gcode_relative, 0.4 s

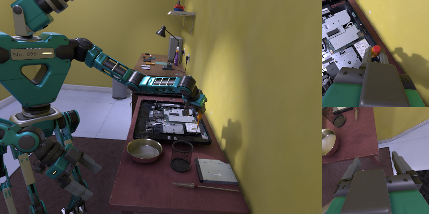R 582 -27 85, 48 57 -67, 72 -69 -6, 94. L 549 559 163, -5 71 -71, 100 7 0, 24. Camera 1057 -265 549, -63 68 -38, 71 70 8

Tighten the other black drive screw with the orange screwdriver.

T2 G91 G1 X-0.5 Y0.3 Z-7.0 A0.1 B0.0 C-6.3 S0.0
